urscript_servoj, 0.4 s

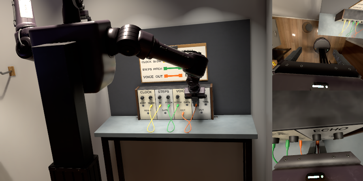R joints 40 54 -52 68 -41 -20 79, 627 -418 105, 53 0 -85, 1 -100 0, 10. L joints 161 16 -140 89 -81 65 136, 461 172 579, 0 0 -100, 0 -100 0, 110. Torso joints 850. Base. Camera -1041 -566 640, 93 28 -24, 26 -96 -10
servoj([0.7057, 0.9500, -0.9017, 1.1954, -0.7137, -0.3412, 1.3716]) # right
rq_move(232) # right
servoj([2.8035, 0.2783, -2.4434, 1.5502, -1.4053, 1.1406, 2.3822]) # left
rq_move(0) # left
set_torso([0.850])
set_base([0.000, 0.000, 0.0000])

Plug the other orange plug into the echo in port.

servoj([0.6772, 0.9782, -0.8909, 1.2441, -0.6942, -0.3460, 1.3923]) # right
rq_move(206) # right
servoj([2.8124, 0.2865, -2.4387, 1.5625, -1.4080, 1.1381, 2.3864]) # left
set_base([0.001, 0.000, 0.0015])
